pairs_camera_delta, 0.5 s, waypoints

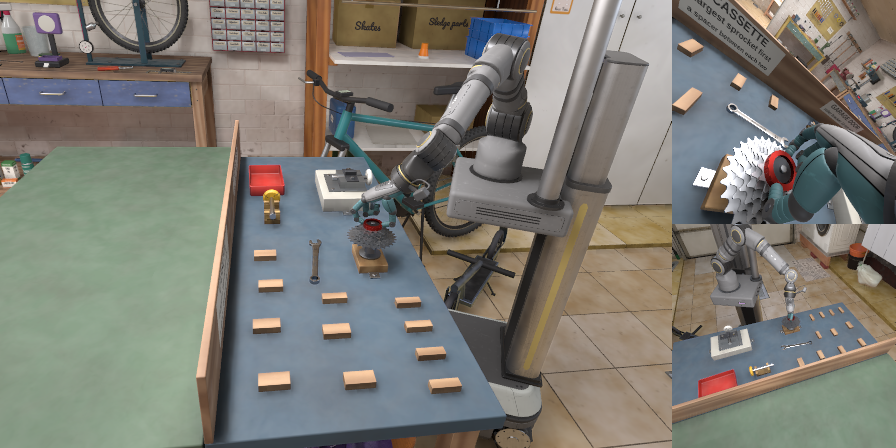R 82 5 1000, -6 87 48, -96 -19 23, 22, tips 11 17 91, 15 64 92, 5 38 53. Base. Camera 1377, 6 -87 -48

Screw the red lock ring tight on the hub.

position x=+0 y=-1 z=-1 rotation rx=+0.0 ry=+0.3 rz=+0.1 grip=+2 thumb thumb_x=-1 thumb_y=-2 thumb_z=+0 index index_x=+0 index_y=+1 index_z=+0 middle middle_x=+0 middle_y=+0 middle_z=+0 | base forward=+0 left=+0 turn_left=+0.0
